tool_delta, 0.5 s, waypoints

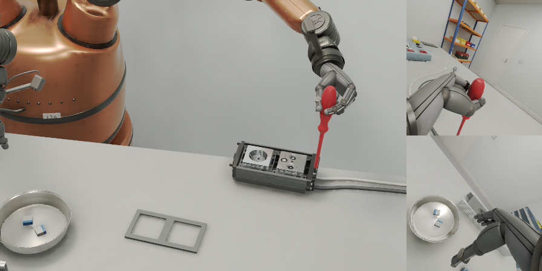R -385 844 930, 0 100 0, -16 0 -99, 81, tips 13 -10 103, 18 89 104, 3 90 105, -11 90 102. L 232 774 1000, -54 29 -79, -83 1 56, 1, tips 17 -29 102, 15 -45 102, 5 -40 52, -9 -36 47. Camera 987, 0 64 77, 100 0 0

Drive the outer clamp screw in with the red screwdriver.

R500501500 L493502501491501502499t499471485i503521488m500502501r500499499
